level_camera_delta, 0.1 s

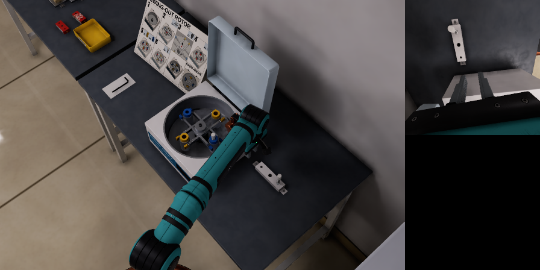R 101 1532 834, 0 100 0, -70 0 -71, 26. Base. Camera 1709, -4 86 51, 100 5 0

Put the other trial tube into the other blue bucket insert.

R563525466499500499512
